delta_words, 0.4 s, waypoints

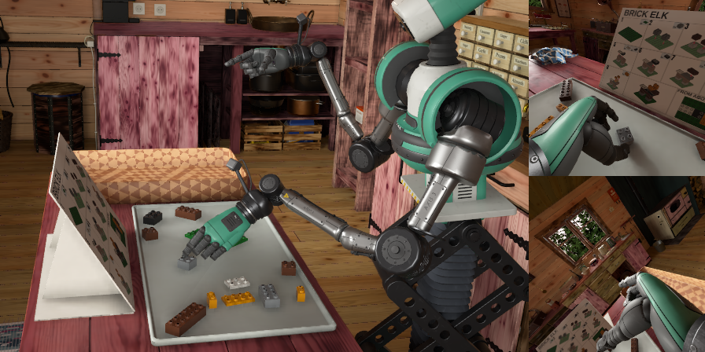R -38 316 1890, -57 24 -79, -81 2 59, 72, tips 15 -12 123, 15 106 124, 6 43 75, -10 40 66, -22 39 60. L -127 654 1422, -57 76 32, 49 -1 87, 30, tips 15 -16 124, 15 -78 125, 6 -44 74, -10 -40 66, -21 -39 59. Base. Camera 711, 1 32 95, 100 -4 0

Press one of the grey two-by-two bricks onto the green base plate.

R right 0 close 1t500500500i500500500m500500501r500500500l500500500 L left 10 down 22 away 8 tipnear 1 close 4t500497500i500504500m500500500r500501499l500500500 B500500500
